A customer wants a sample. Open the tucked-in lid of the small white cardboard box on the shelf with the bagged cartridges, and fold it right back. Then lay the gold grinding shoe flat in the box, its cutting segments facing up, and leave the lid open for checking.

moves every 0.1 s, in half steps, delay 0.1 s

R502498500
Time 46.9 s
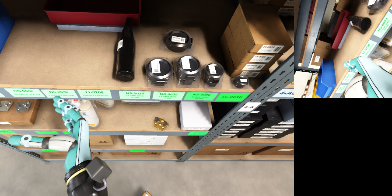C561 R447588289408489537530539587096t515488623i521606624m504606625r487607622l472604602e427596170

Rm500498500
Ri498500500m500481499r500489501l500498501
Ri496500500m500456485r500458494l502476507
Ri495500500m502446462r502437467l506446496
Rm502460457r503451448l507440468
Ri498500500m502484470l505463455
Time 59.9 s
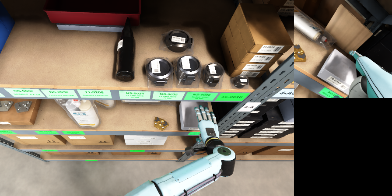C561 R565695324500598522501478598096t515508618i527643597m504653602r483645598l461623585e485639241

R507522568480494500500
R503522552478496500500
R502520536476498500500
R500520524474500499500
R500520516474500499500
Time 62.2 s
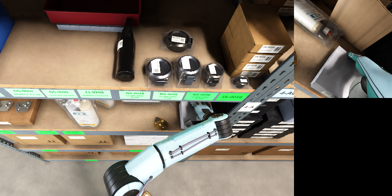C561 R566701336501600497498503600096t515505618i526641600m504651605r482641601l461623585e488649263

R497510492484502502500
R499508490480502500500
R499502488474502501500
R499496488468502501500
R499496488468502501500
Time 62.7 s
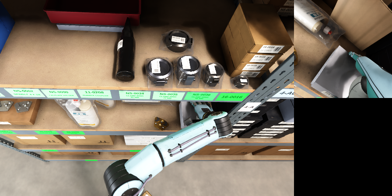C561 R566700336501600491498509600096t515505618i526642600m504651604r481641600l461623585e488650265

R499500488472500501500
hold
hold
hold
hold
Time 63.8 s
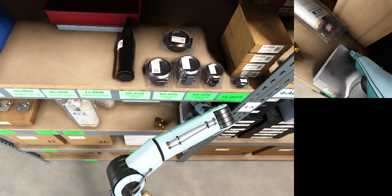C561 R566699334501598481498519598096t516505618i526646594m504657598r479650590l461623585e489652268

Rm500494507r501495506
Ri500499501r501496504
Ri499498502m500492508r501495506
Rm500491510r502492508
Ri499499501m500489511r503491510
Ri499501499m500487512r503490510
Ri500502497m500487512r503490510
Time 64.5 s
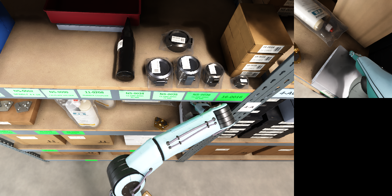C561 R566698335501598482498518598096t516504618i526644596m504652603r480644597l461623585e489652268

Ri500503496
Rm500490510r503492508
Ri501503496m499492509r503493507
Ri500498502m499494507r502494506
Ri500496505m498494507r502495505
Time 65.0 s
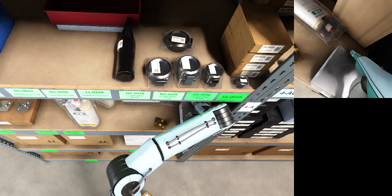C561 R566698335502598482498518598096t516503618i526646593m504652604r481643598l461623585e489652268

R499508492494500503500
R499506490498500502500
R501504488508500503500i500496505m500505493r499501499e493492489
R500502484518500502500i500495506r499502498e491482471
R500500482530500503500i499493507r498503497e491470449
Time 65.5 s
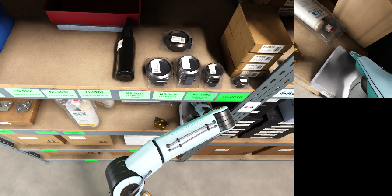C561 R566699333501600490498510600096t516504618i526641600m504657598r480645597l461623585e488650265

R500500480538500502500i499494506m500498501r499501499
R502506480542500502500i500499500m500496505r501499501
R502514480542500500500i501505495r502499502
R501524488536502500500i501506494r502500501
R500532500528502499500r502500501
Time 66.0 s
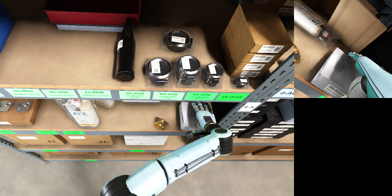C561 R566702332500598520498480598096t516505618i526643598m504653602r481645597l461623585e489641249

R499528512i501501498
R500516520
R500508518496500500500
R499506514488500501500i500501499
R501506506486500499500
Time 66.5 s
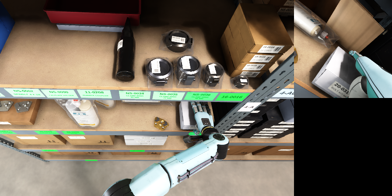C561 R566706335500598522499478598096t516505618i527643597m504653602r482645598l461623585e490642251

R500504502488500499500
R500502498492500499500
Ri500499501m501498502
Rm501496504
Ri499498502m501495506
Ri499497503m501494507r499500499
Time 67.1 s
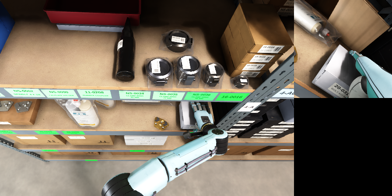C561 R566706335500599517499483599096t516505618i527644596m504654600r482645597l461623585e489643253

R500502498m501493508
Ri498493508m500487513r501491509
Ri498495507m500485514r503486513
Rt500501500m500486513r504486513
Rt500503500m500488511r505485512
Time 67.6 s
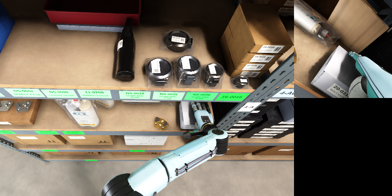C561 R566706336501598518498482598096t516503618i526641600m504651605r483640602l461623585e489643253

Rt500505500m500490509r507485512
Ri499498502r508485511
Rt499505500r509485511
hold
Rr507485511
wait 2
R497506494488498503500
R497502494484498502500e493514527
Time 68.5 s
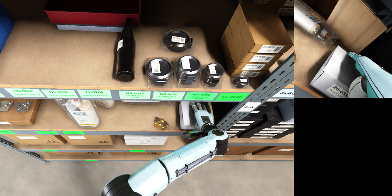C561 R567706336501598519499481598096t516502618i526640601m505650606r486639603l461623585e489643253

R497496492476498502500
R497492490470500501500
R497484490462500502500
R497478492456498500500
R497478494454498501500
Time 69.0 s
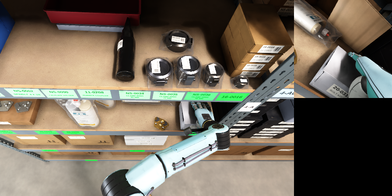C561 R566701334501600502499498600096t516502618i526640601m506650606r486639603l461623585e488646259

R499482494458500500500
R500490496468500501500
R500496496476500502500
hold
hold
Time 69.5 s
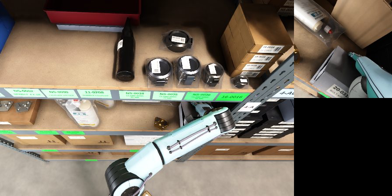C561 R566697334501599485499515599096t516502618i526640601m506649606r487639603l461623585e489650266

hold
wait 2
R497508492494500503500
R497504494498500502500
R497500494506500501500e495496492
R499494494516498502500i499498502e496488478
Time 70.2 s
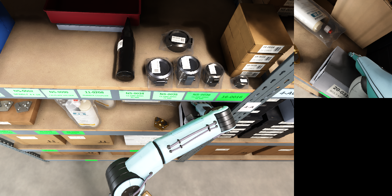C561 R566697334501599487499513599096t516501617i526639602m506648608r487637605l461623585e489649264

R499488494528500501500t500507501
R499482494536498502500m501495504
R499480494540500502500t500505500m500494504
R501480494542500502500t500501500r504492504
R501482492542502500500r504494503
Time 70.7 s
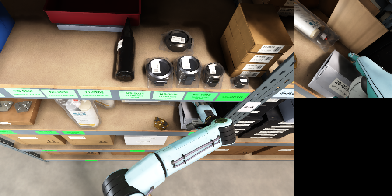C561 R566694335500599512498488599096t516508618i525638604m505638616r492624614l461623585e489642251

R501482490544502500500e516468418
R501482490544502500500
R501482490544502502500
R501484490544504502500
R501486490544504500500
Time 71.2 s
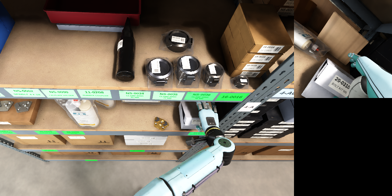C561 R566690335500590544499456590096t516507618i525638604m505636617r495619617l461623585e494636232

R501488490544506500500
R501488490544506500500
R501488488544506500500
R501490488544504498500
R501490488544504498500
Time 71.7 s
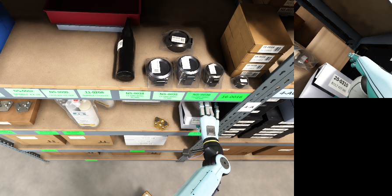C561 R566687334502570572503428570096t516507618i525638604m505636617r495619617l461623585e501634222

R499490490544504498500
R501490488544504498500
R499492490544504498500
R499494490544504498500
R499496490544504496500
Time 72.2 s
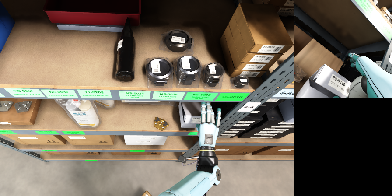C561 R566684332507539592503408539096t516507618i525637604m505636617r495619617l461623585e497637237

R499496488544506496500
R499496490544506496500
R497496490540504496500
R499498492534504497500
R499498494526502497500
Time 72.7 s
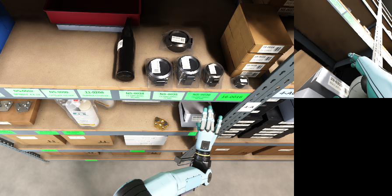C561 R566682331511509599500400509096t516507618i525637604m505636617r495619617l461623585e497643253

R500498496518502498500e512510523
hold
R500496496
hold
hold
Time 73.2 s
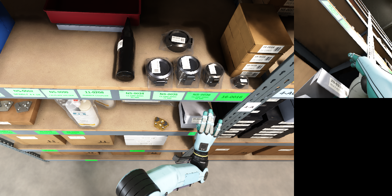C561 R566682330512501599499400501096t516507618i525637604m505636617r495619617l461623585e499644256

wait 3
R500496496
hold
hold
R500498498
hold
hold
R500496502504500500500t499506492i490459521m499449509r494451501l508459520
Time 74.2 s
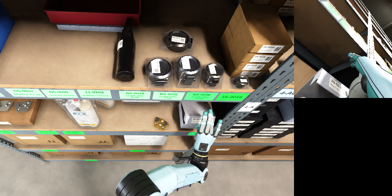C561 R566682330512501599500400501096t516507618i525637604m505636617r495619617l461623585e499644256

R500494504506500499500t500507490i490456521m500413484r494422472l516423503e510500499
R501494506506500499500t500506491i493465514m502421451r497435445l516426466e516500496
R501492506508500499500t501504495i499485503e516498494
R499492506508500499500t500499501i500491497r501498477e514500501
R499492506508500499500e514500501
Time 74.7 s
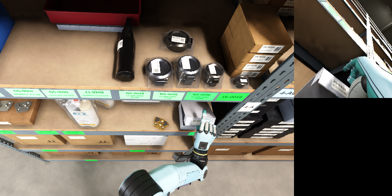C561 R566681332512496599499400496036t516515608i515590625m506544575r490540567l479540561e502644256

R501492506508500499500i500495492e518498498
R501494508506500499500i500496493e521498494
R500494504506500499500i500496492e519498492
R500494502i500496492e515498490
R500492498504500500500i501496492e511498493
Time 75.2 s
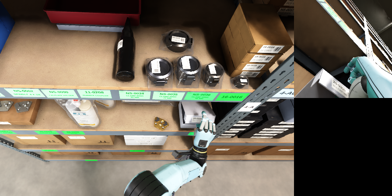C561 R566680334512491599499400491034t515513610i515581612m506544574r490540566l479539560e505644255

R500492498504500500500i501496495e509498493
R500492498i501495498e509498493
R500492498504500500500i501495500e509498493
Ri501495500e510498495
R500494498504500500500i500495500
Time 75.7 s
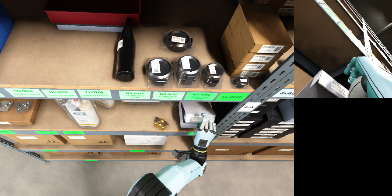C561 R566679334512489599498401489031t515513610i517573607m506544574r490540566l479539560e508643253

R500494498504500500500i500495500e510498495
R500494498i500495500e511500493
R500492498504500500500i501495500e511498493
Ri501495500e510500495
R500494500504500500500i501495500
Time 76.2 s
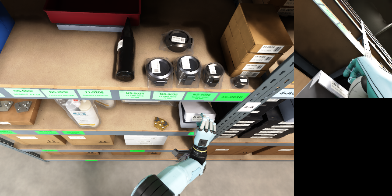C561 R566678334512486598498401486026t515513610i518565607m506544574r490540566l479539560e510643252

R502494500i500495500e512500495
R500494500504500500500i500495500e512500495
R500494500i500495500e514500495
R500494500504500500500i501495500e512500497
R500494500504500500500i501495500e510500497
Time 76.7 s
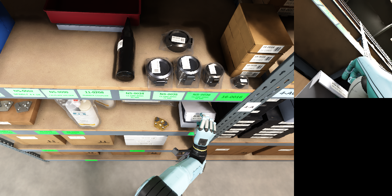C561 R566677334512484598498401484023t515513610i518558608m506543574r490540566l479539560e512643251

R500494498504500500500i501495500e510500497
R498494500i500495500e510500495
R500494500504500500500t500502499i500499500e512500497
R500494502t500507498i500497498m500500499r500500499l500500498e512502497
R500494502504500500500t501512496i502493495m500500497r500500497l500500497e514502499
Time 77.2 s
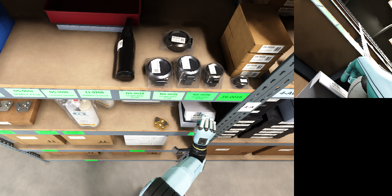C561 R566676335512481597498402481018t515516609i519553607m506543574r490540566l479540559e514643250

R500494504504500500500t501513496i502491494m500500497e514502499
R500496504504500500500t502513495i502490495m500500497r500500497l501500497e514502499
R500496502504500500500t502511496i501492497m500500497r500500497e512504499
R500496500t501510496i501492497m500500497r500500497l500500498
Ri502491496m500500497r500500497l500500498
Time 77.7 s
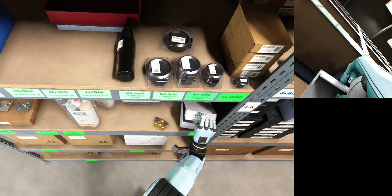C561 R566675336512478597497402478000t517530608i520546605m507544569r490540561l479540555e517644250

R500498498m500500497r500500497l500500498
Rt500507493i502491494m500500497l500501498
Rm500500497r500501498l500501498
hold
Ri502490494m500501498l500501499
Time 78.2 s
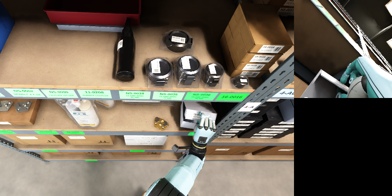C561 R566675336512478597497402478000t517531609i520547605m507544564r491541557l479541552e517644250

R500498498498498500500r499501499l500501499
R500500496496496500500
R502498496490496501500
R502492496482494502500r500502499
R502482502474492503500
R503474508466492503500
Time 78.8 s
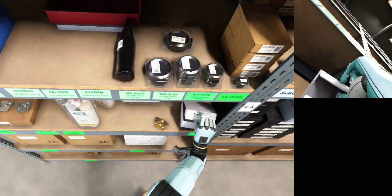C561 R566675336509485598498401485000t517530609i520547605m507545563r490542556l478542551e516642246

R502470516460494504500
R502466520458494504500
R501468526456496504500
R501470530456496502500
R501472532458498502500
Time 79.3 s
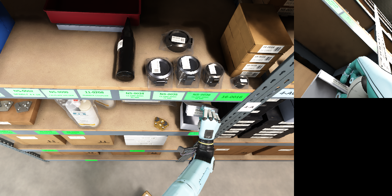C561 R566670342504517598501402517000t518530609i520547605m507545563r490543556l478542551e510637232

R503476530464500502500
R502482522472500503500t499507493
R501488514480500502500
R501492508486500501500
hold
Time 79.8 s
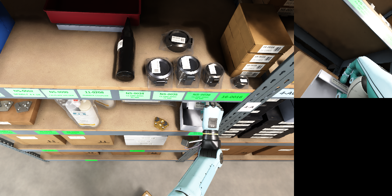C561 R567667347503537593502407537000t517530609i520547605m507545563r490543556l478542551e508635227

R500496500
hold
hold
hold
hold
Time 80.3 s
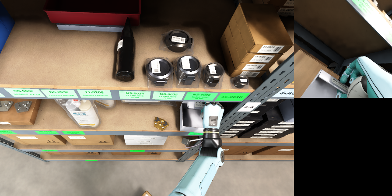C561 R567667347503538593503407538000t517530609i520547605m507545563r490543556l478542551e508635227

R500498502496500500500
R501496508492500499500
R500492516482498500500t498507493
R501490526474496503500
R501486534468496503500
R502488538464496502500
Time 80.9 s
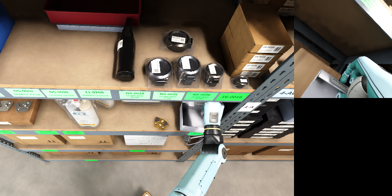C561 R567666351501548588502412548000t517530609i520547605m507545563r490543556l478542551e508635227

R502488540462498502500
R502490540462498502500
R500494538464498502500
R501496532468498499500
R500498522474498501500
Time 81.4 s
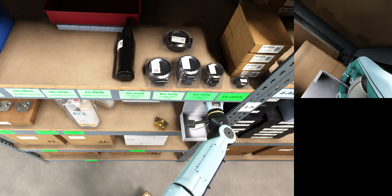C561 R567666360498571571502429571000t517532607i520546606m507545563r490543556l478542551e509637233

R499500512480500500500i502490492
R500502500486500499500
R499500492490500499500
hold
R499498494
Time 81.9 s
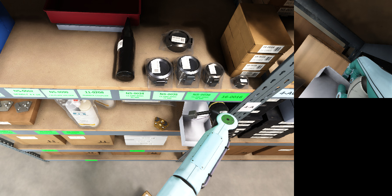C561 R567667361498579561502439579000t517532607i520546606m507545563r490543556l478542551e509637236

hold
hold
R498496504502500500500
R495496515506500497500t498504495
R493496531509500491500
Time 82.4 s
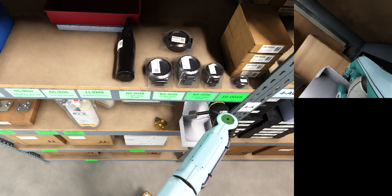C561 R567667362498579561501439579000t517532607i520546605m507545563r490543556l478542551e509638236

R490496543515500488500
R491498551519500488500
R493500553521500490500
R497500551521500492500
R500502544522498496500
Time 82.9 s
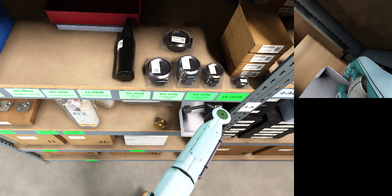C561 R565667374504570571496429570000t517532607i520546605m507545563r490543556l478542551e510640242

R503506526520498498500
R503510510518500500500
R502508496516500500500
R501506492512500501500
Rt497505496i502490492
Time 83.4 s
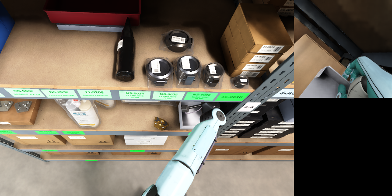C561 R566668377504559580495420559000t517532607i520546605m507545563r490543556l478542551e511641246

R501500494
R502500496
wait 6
Rt498504497i502491493
Rt499502499i501496497
Rt500499500i500500501
hold
Rt500499499i500501500
Rt500499500
Rt500498500i500503501
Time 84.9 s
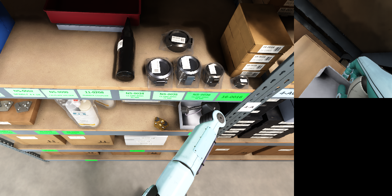C561 R566668377504559580495420559002t517530607i520547606m507545563r490544556l478542551e511641245

Rt499494500i499507501m500499502r500499502l500499501
Rt500492500i498514501m500499506r500496504l500498504
Rt499490500i497518501m500498507r500498504l500499503
Rt499490501i497517501m500500506r500498507l501499505
Rt498490506i498514501m500500505r500499506
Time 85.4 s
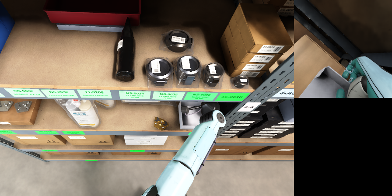C561 R566668377504559580495420559022t515518607i517567607m507543570r490541561l478540555e511641245

Rt499491510i498511500r500500506l500500503
Rt498495507i499507500m499500503r500499506l500500502
Rt499498502r500499505
Rt500501498
Rt502502496l501500501
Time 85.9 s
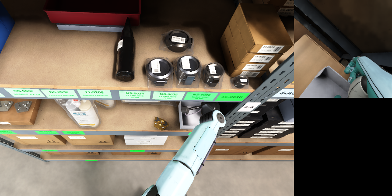C561 R566668377504559580495420559035t514510615i516578608m506543575r490540570l478539559e511641245

R501496492t501503496r500499501
R500494482t501502496m501500500
R501490472t501502496r499500499
R500488462t501503496
R501486448502500500500r500500498
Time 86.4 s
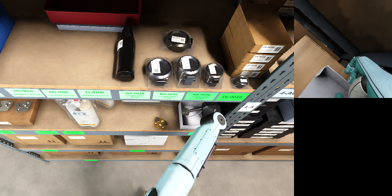C561 R566667373504559580495420559032t516514609i516578608m507543575r489540570l479539559e511640242

R499486432
R498486416500502500500r501500498
R495490408496504500500r500500498
R479500406488510505500r500500498
R461514409479516508500
